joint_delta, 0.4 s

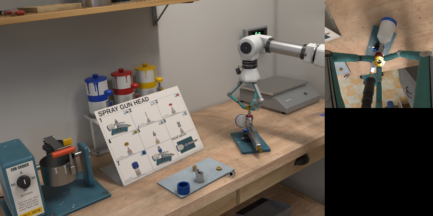R joints 104 52 -92 62 -89 98 -30, 648 -399 1024, 3 -2 -100, -77 -64 -1, 25, tips 0 -18 167, 17 10 167, -16 10 167. Torso joints 327. Base. Camera -165 798 1569, 71 -62 -33, -68 -73 -8

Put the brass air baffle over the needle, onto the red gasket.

R477507498513497476506485t500504498i493496497m505497497 B500500500
